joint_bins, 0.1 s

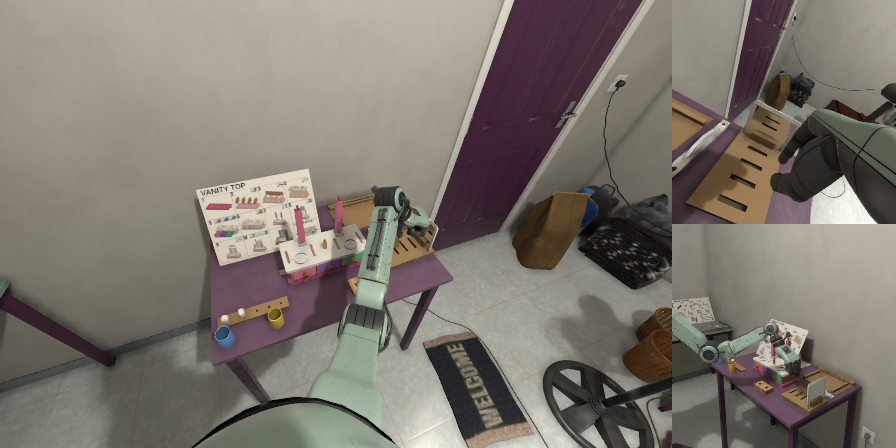R joints 39 40 77 -27 -88 53, 595 -519 151, 14 -4 -99, -9 -100 2, 8, tips 20 36 149, 21 73 150, 8 52 90, -13 49 80. Torso joints 580. Base. Head -23 43. Camera 106 -33 805, 67 -29 -69, -40 -92 0

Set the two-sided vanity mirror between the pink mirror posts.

130 132 122 129 132 129 5 128 129 128 128 128 128 128 128 127 128 128 127 128 128 128 128 128 128
